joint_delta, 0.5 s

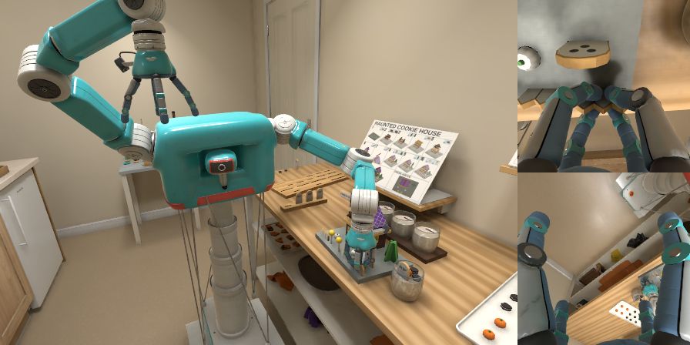R joints 131 62 -81 88 -48 110 151, 372 -195 531, 0 0 -100, 0 100 0, 126, tips 0 -73 123, 72 0 123, 0 72 123, -72 0 123. L joints 50 50 -53 90 -112 87 82, 487 295 41, 1 -1 -100, 78 62 0, 9, tips 0 11 124, 12 0 123, 0 -11 124, -12 0 124. Torso joints 468. Base. Camera 1004 -230 598, -87 36 -33, 39 92 -5

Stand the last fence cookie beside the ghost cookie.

Rt500500500m500500500r500500500 L495497496494495492497491t500494497i496502498m498508496r507502496 B500500500
